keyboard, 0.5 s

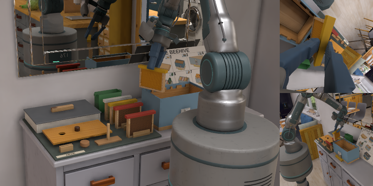R 65 476 1686, -25 89 -37, -50 -45 -74, 19. Base. Camera 748, 1 33 94, 100 -3 0

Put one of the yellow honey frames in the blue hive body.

> d20 f5 w23 e20 x9
